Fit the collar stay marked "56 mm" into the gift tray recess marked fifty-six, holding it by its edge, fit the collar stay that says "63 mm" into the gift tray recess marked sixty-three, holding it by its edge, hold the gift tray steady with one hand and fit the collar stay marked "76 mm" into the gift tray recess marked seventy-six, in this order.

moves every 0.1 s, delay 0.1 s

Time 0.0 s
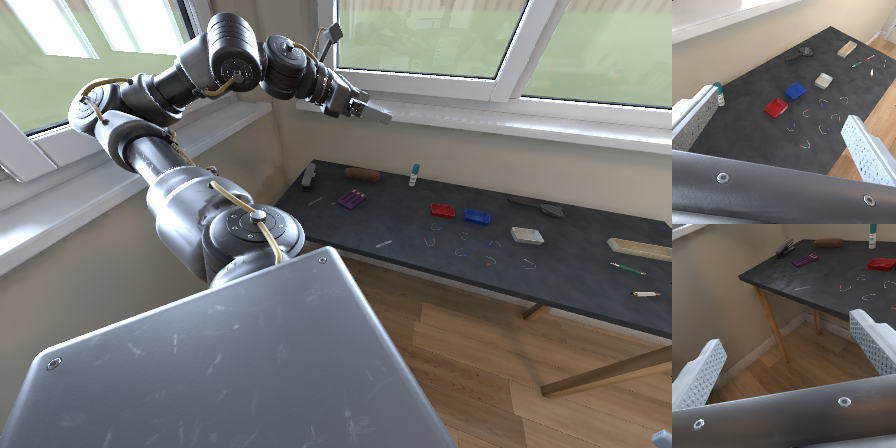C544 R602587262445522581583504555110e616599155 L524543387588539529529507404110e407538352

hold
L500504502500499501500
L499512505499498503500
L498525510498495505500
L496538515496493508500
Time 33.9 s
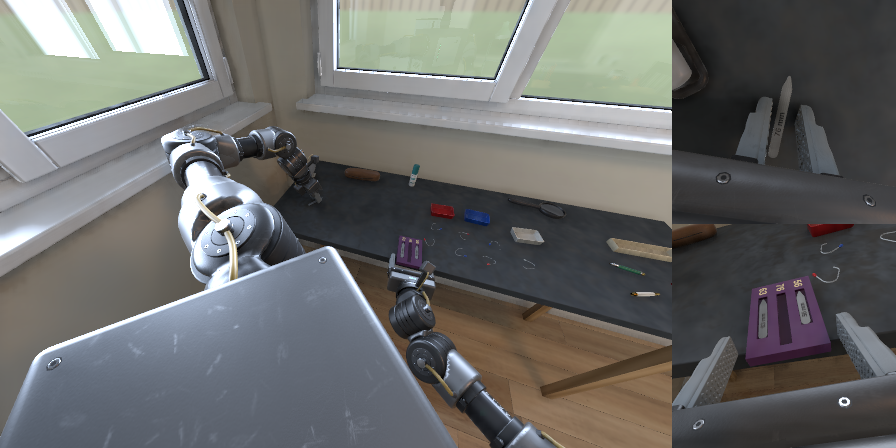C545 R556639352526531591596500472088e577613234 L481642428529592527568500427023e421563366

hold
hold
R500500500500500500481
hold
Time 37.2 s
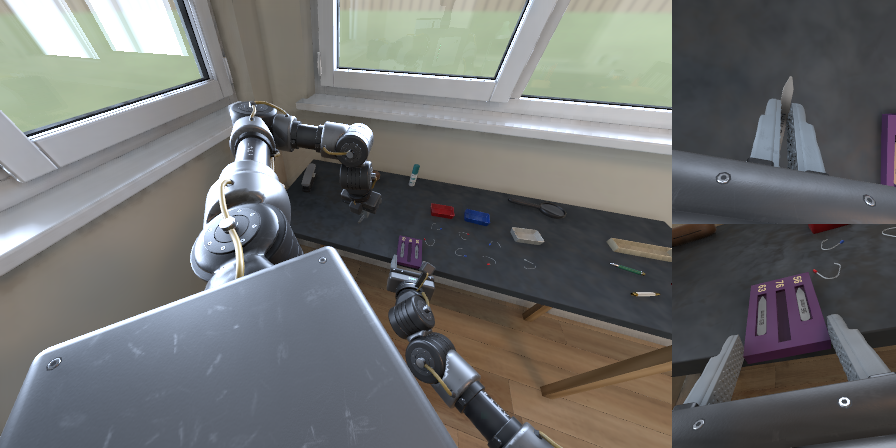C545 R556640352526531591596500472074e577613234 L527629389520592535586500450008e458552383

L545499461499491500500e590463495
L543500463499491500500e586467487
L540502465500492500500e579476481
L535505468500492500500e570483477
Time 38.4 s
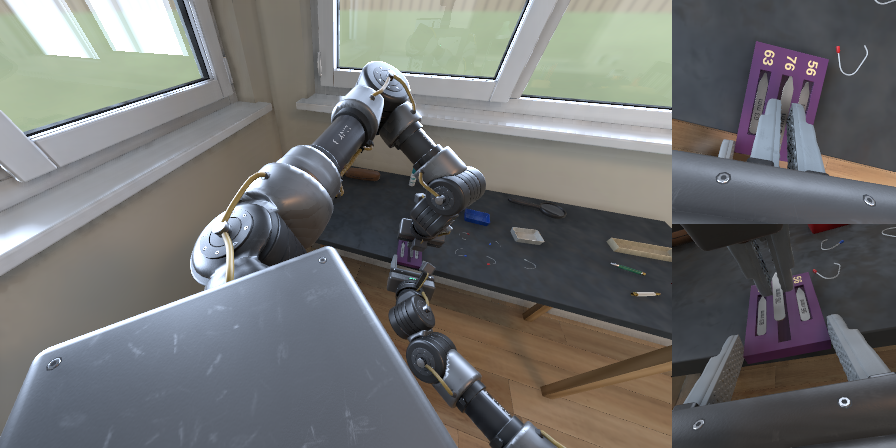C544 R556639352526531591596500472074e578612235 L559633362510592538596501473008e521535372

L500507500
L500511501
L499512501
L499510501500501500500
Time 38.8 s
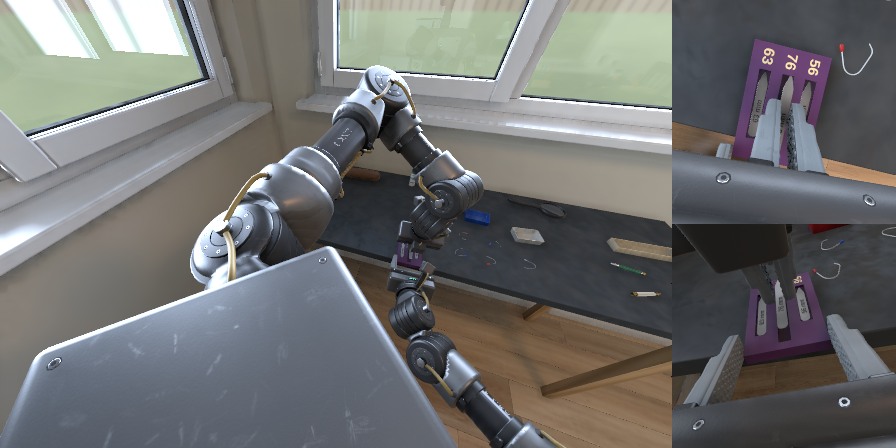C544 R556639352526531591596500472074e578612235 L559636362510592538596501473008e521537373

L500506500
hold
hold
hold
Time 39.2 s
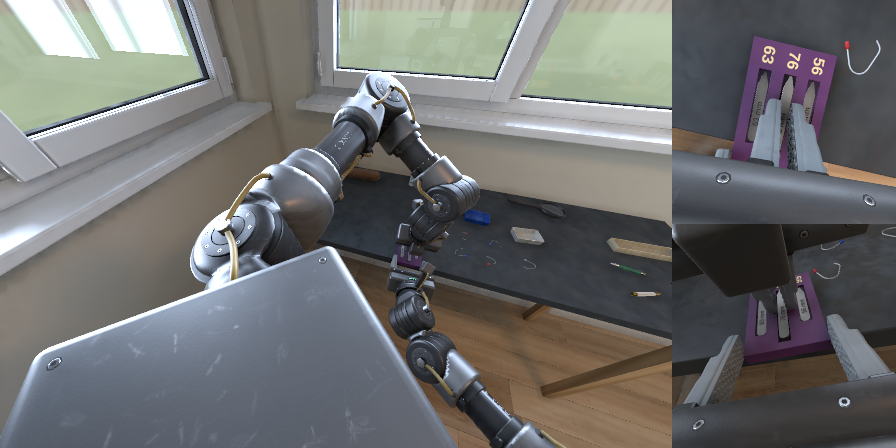C544 R556639352526531591596500472074e578612235 L559639362511592538596501472008e521539373

L500500500500500500510
L500500500500500500508
hold
hold
L499498499500500500507
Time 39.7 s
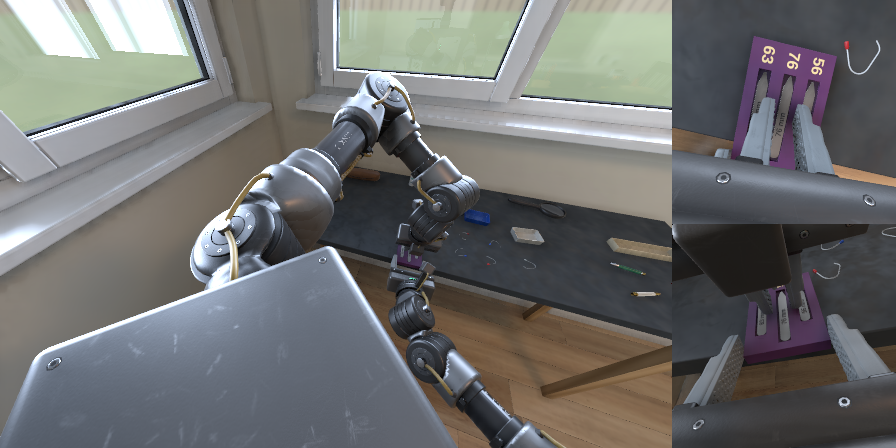C544 R556639352526531591596500472074e578612235 L559639362511592538596501472016e521540373

L499495499
L499490498500500500514
L499485497
L499483497
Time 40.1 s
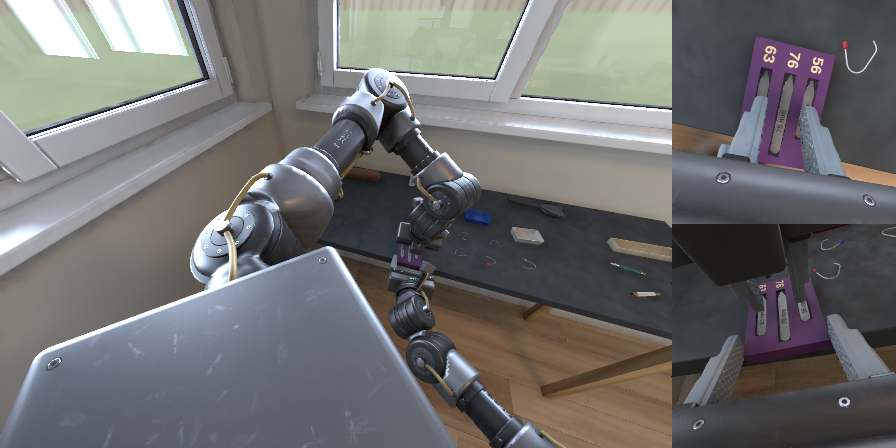C545 R556639352526531591596500472074e578612235 L559636361511592538596501472030e521538373

L500487497
L500492498
L500496499
hold
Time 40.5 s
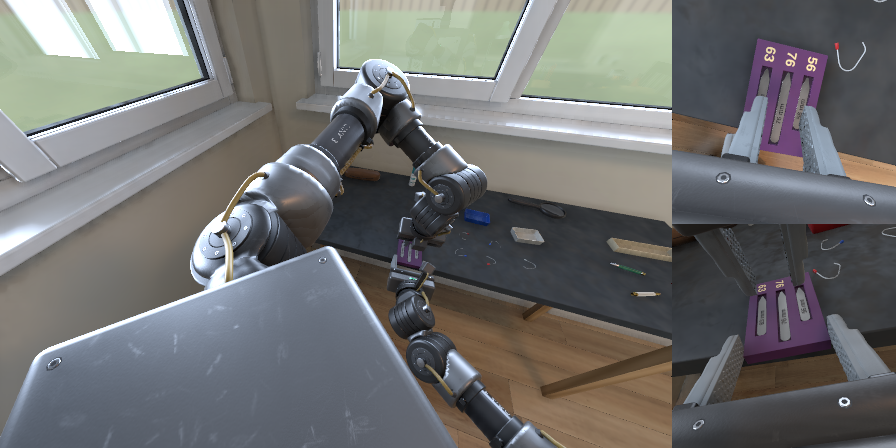C544 R556639352526531591596500472074e578612235 L559631361511592538596501472030e520534372

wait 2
R500500500500500500516 L500500499500500499540
L500499499501500499540
R500497498 L499499498501500499540
R499492494500500500507 L499499498500500500540
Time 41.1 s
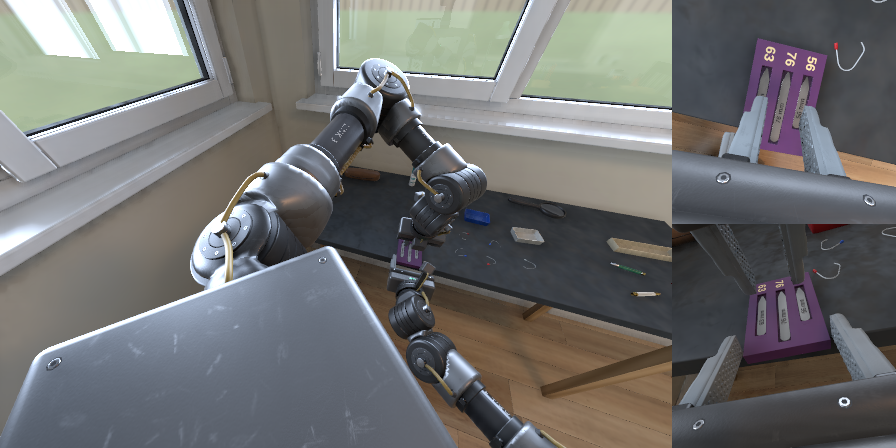C545 R556639352526531591596500472086e578612235 L559631360511592539596500472031e520534372

R498484488 L500499498500500500540
R496478482500500500503 L500499499500500500540
R496474475 L500499500500500500530
R496473469500500500503 L500500500
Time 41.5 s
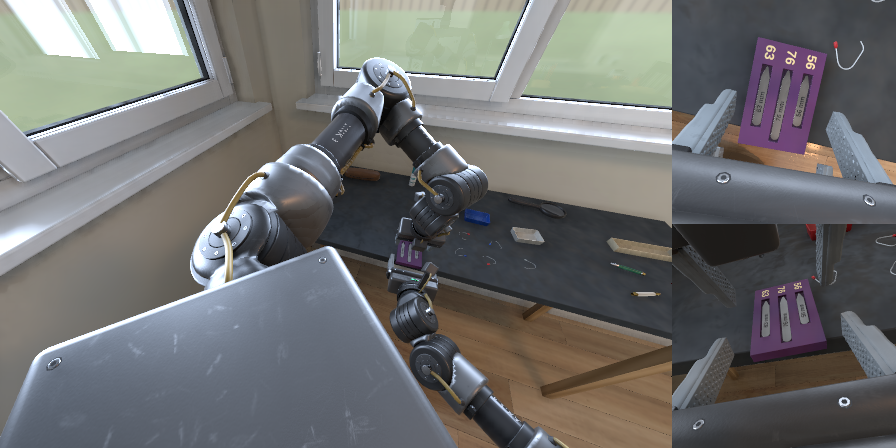C545 R555634347526531591596500472096e582611233 L558631360512591539596500472088e521534372

R497473464
R497473463
R497473464
R496476467e518472505
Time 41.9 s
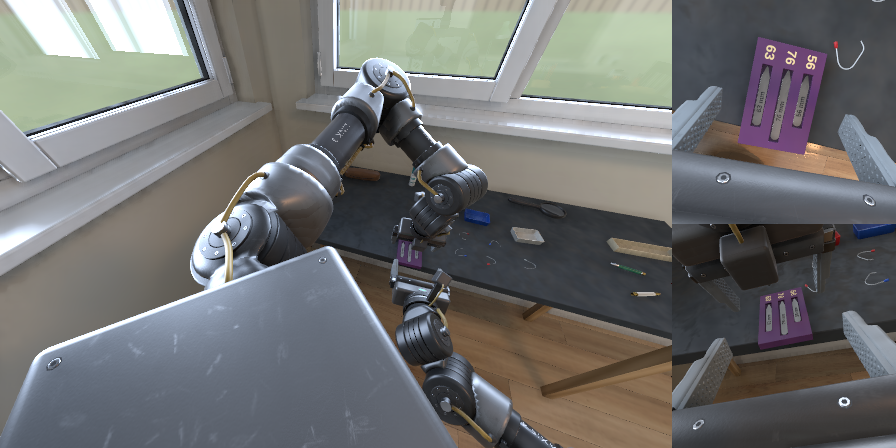C544 R554623334526531591596500472099e591606229 L558631360511591539596500472104e520534372

R497482474e512472510
R498488483e506476512
R500494492e502485509
Re500493505
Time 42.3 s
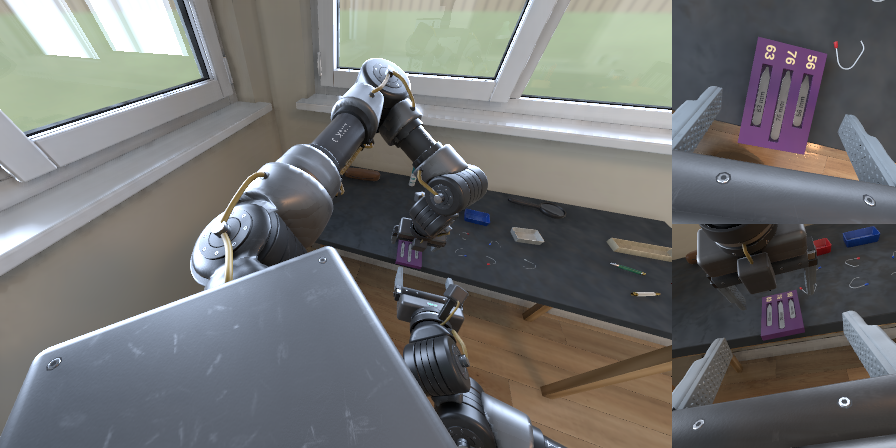C544 R553615323526531591596501473099e597596231 L558631360512591539596500472104e521534372

R500500500
hold
hold
L500503501500500500493
L501507503500500500487
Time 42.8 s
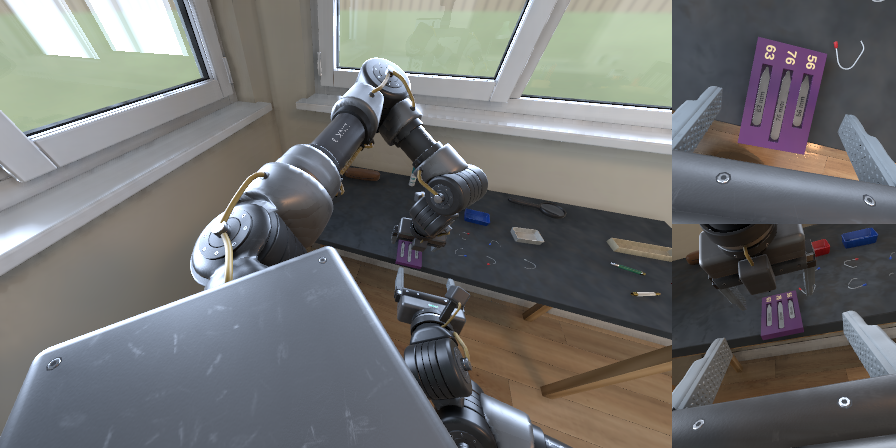C544 R553614322526531591596500472099e597595232 L558631360512591539596500472104e520534372

L501513505
L502517507500500500485
L501518506e502510501
L501517504e503509500
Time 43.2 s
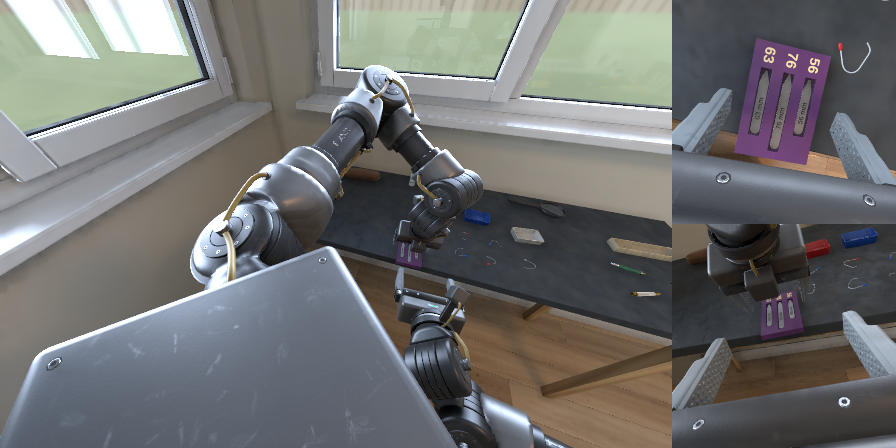C544 R553614322526531591596500472099e597595232 L559635362511591539596500472088e520538373

L501512502
L500508500
hold
hold
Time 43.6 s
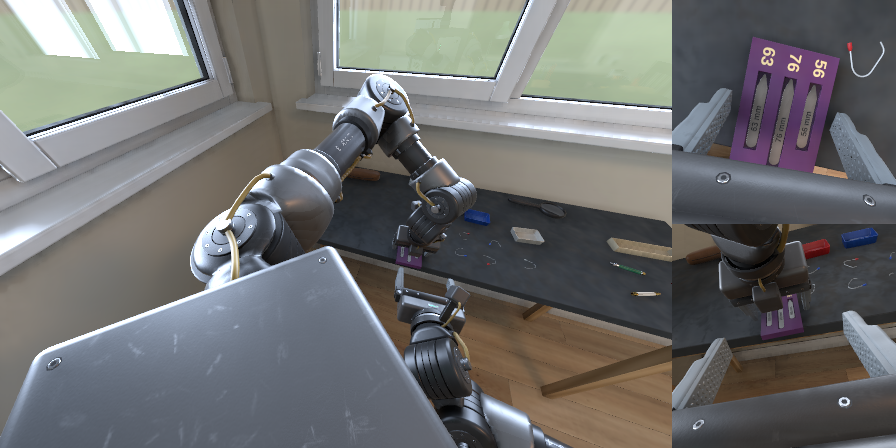C544 R552614322526531591596500472099e597595232 L559641363511591539596500472088e521541373

hold
L500500500501500500478
L500500500
L500500500500500500500
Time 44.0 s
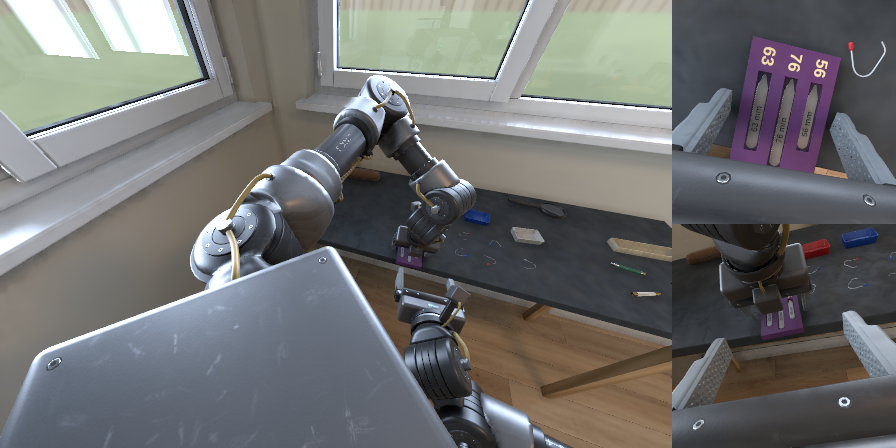C544 R553614322526531591596500472099e597595232 L559641363511591539596500472088e522541373

hold
hold
hold
hold
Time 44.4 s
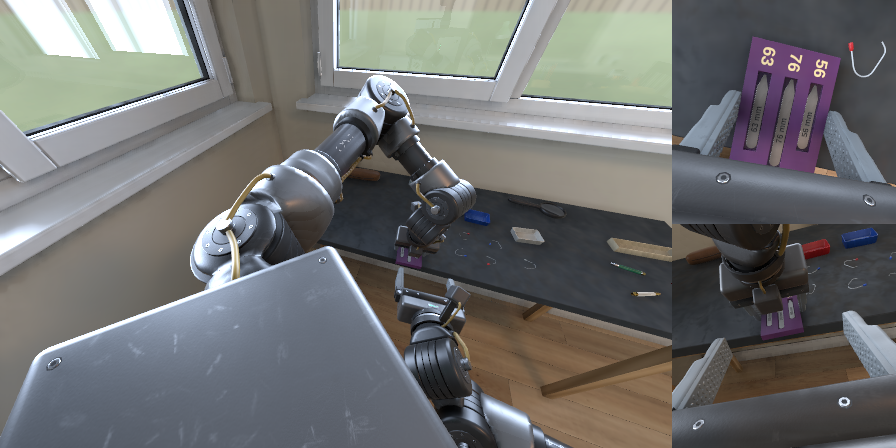C545 R553614322526531591596500472099e597595232 L559641363511591539596500472074e522541373

hold
L500500499500500500492
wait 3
L500497501
L499494502
L496490506500501500500
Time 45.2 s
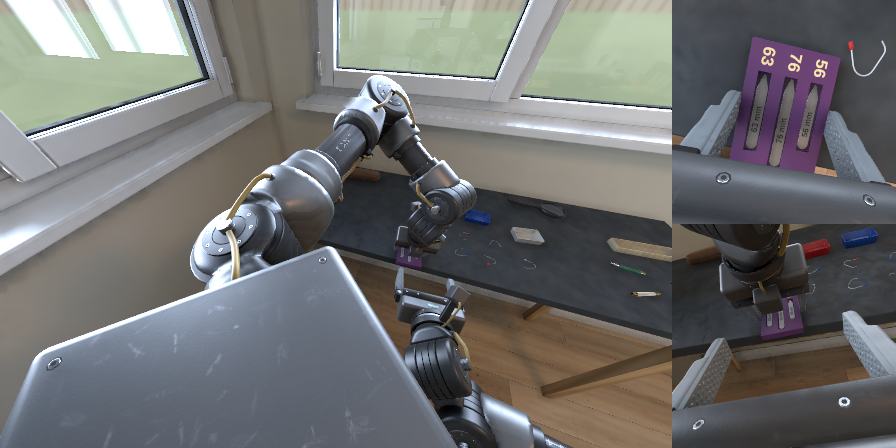C544 R553614322526531591596500472099e597595232 L559641363511591539596500472074e522541373

L491487512500503500500
L485486522500505500500
L480488532500506500500
L475492539500506500500
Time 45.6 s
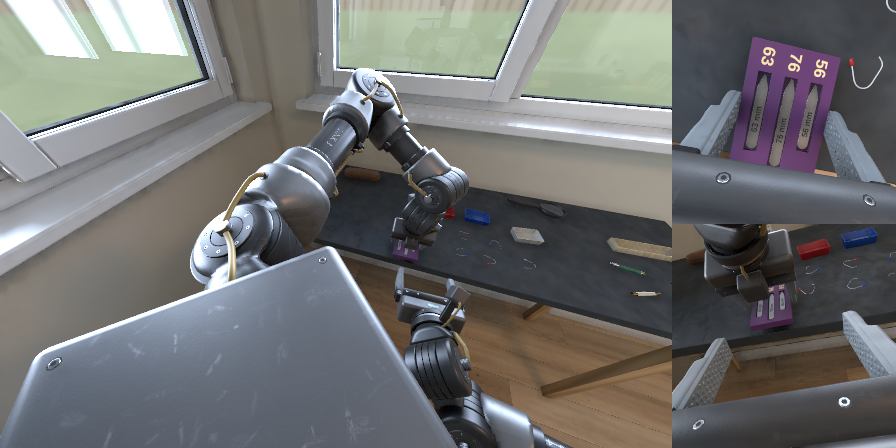C544 R552614322526531591596500472099e597595232 L556636368513591539595500468074e513538377

L473496543500507500500
L472498544500508500500
L472499544501508500500e433519509
L472499543501508500500e433523504
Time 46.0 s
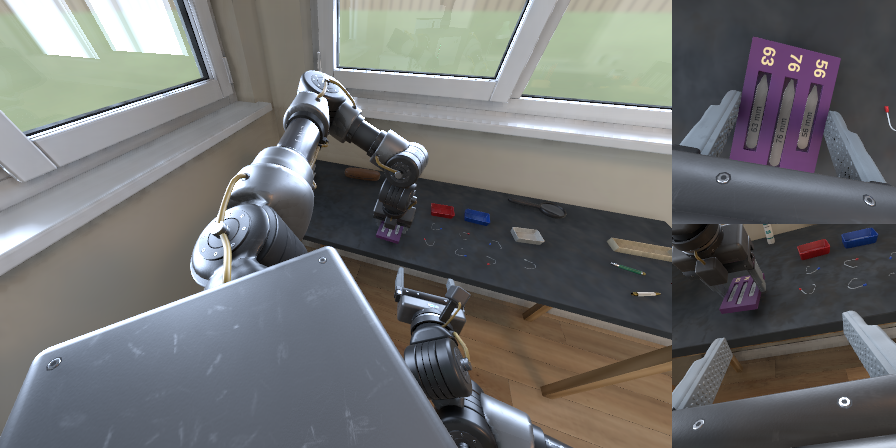C545 R553614322526531591596500472099e597595232 L546634384516592537591500459074e487541384

L471500544501508500500
L471500545500508500500
L472499544500508500500
L473500543501508500500
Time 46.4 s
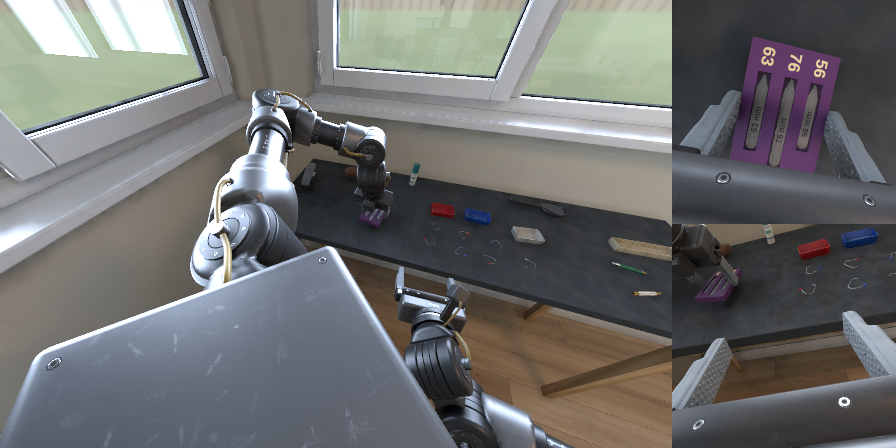C545 R553614322526531591596500472099e597594232 L534634402520592535586500449074e463549384

L473501542501508499500
L475504539501507500500
L478506534500506500500
L483508527500505500500
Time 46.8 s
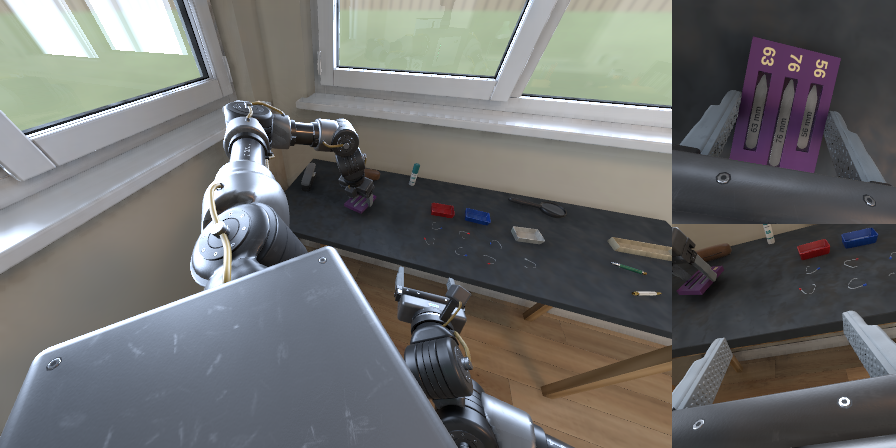C545 R553614322526531591596500472099e597594232 L523635419524591533580500440074e450554381

L486510521501504500500
L491510513501503500500
L495509507
L498506502
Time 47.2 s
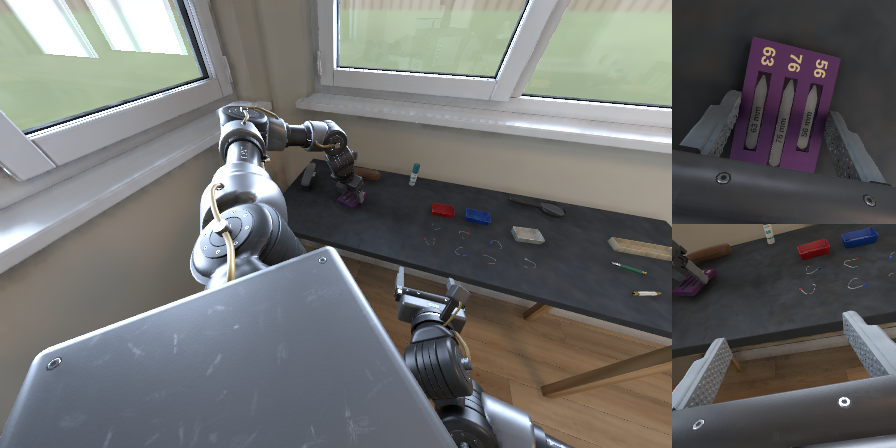C545 R553614322526531591596500472099e597594232 L517639428526591531576500435074e447555380

L500504500
hold
hold
hold
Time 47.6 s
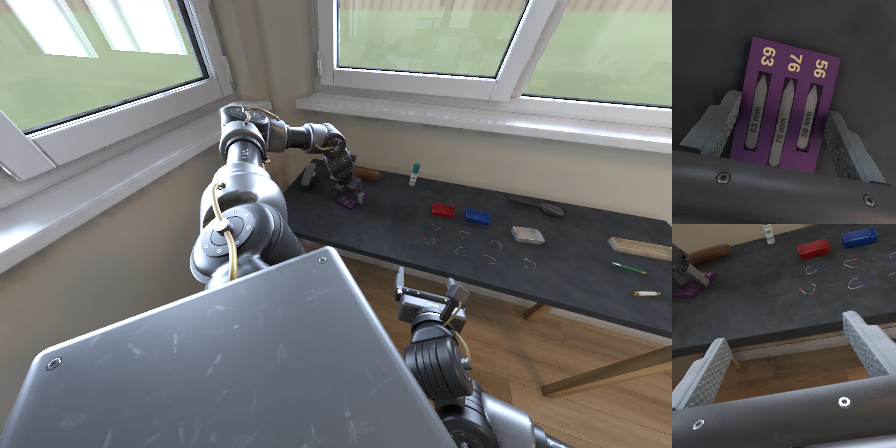C544 R553614322526531591596500472099e597594232 L517641429526591531576500435074e447555380

L500501499500500500516
hold
hold
hold
L500499500
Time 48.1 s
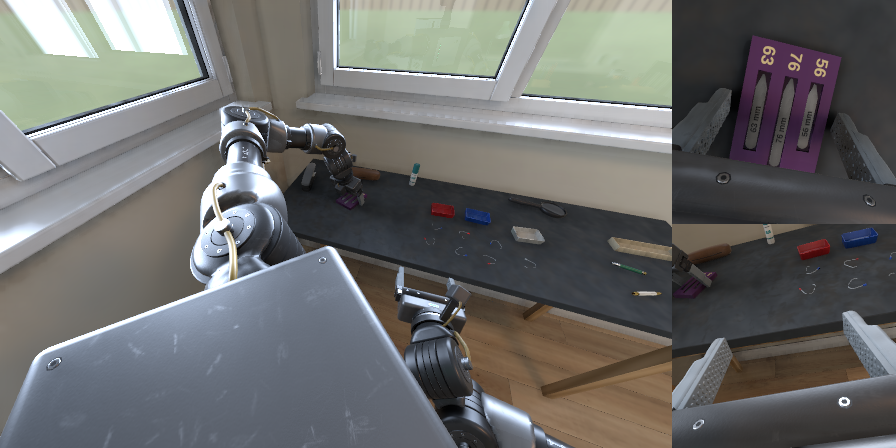C545 R553614322526531591596500472099e597594232 L517641429526591531576500435090e447555380

L500499500
L500497500500500500509
L499493499
L498486496500500500505
L497478493
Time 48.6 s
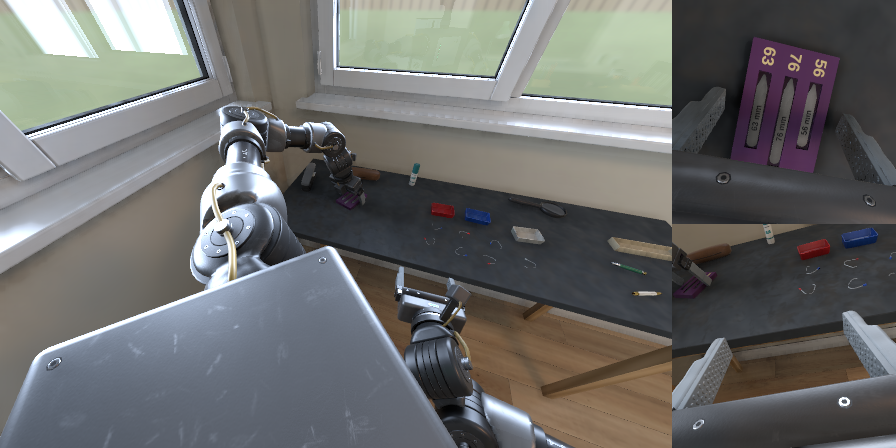C545 R553614322526531591596500472099e597594232 L516639429526591531576500435104e447555380

L496471488500500500504
L495466482
L494465477
L494465474
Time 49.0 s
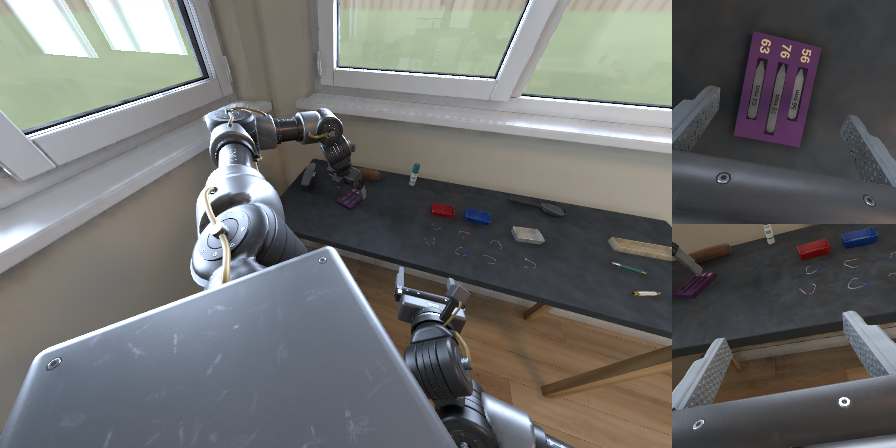C545 R553614322526531591596500472099e597594232 L514627423527591531576500435108e442556378

L495470477
L497479484
L498488490
hold
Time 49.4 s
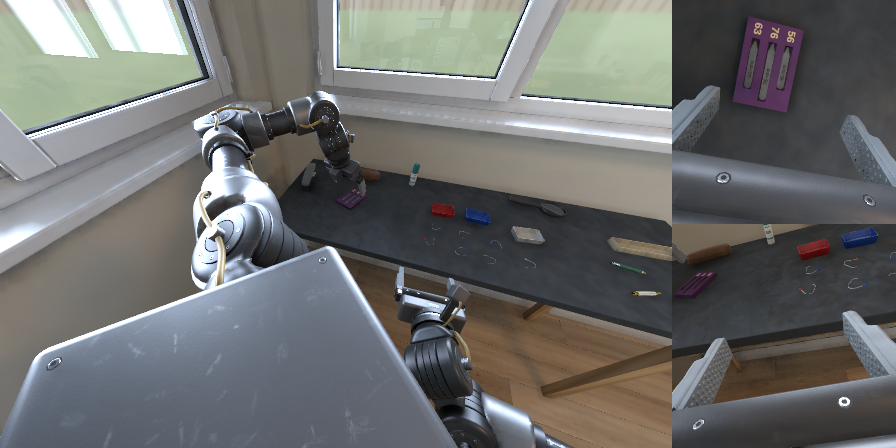C544 R553614322526531591596500472099e597594232 L513616415527591531576500435108e437556377

hold
hold
hold
hold
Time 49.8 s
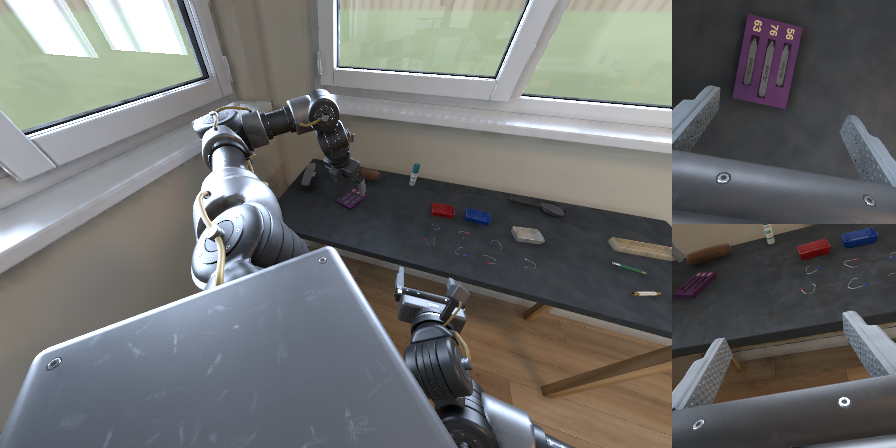C545 R553614322526531591596500472099e597594232 L512616415526591531576500435108e437556376

hold
L500499500
hold
hold
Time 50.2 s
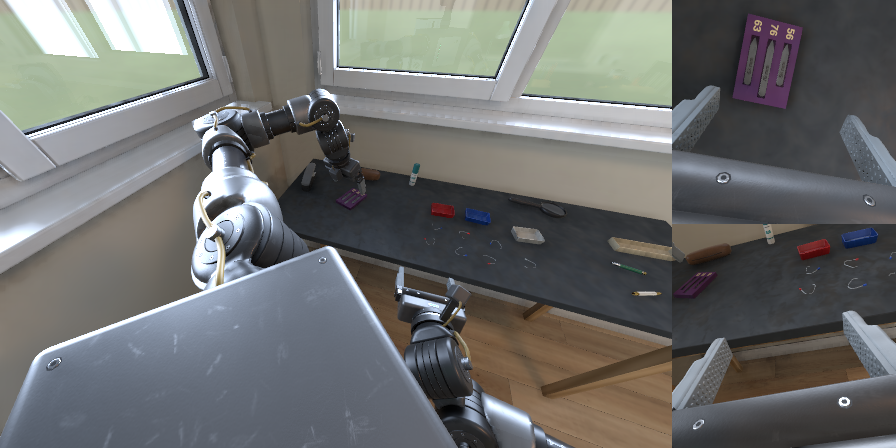C545 R553614322526531591596500472099e597594232 L512616415526591531576500435108e437556376

done
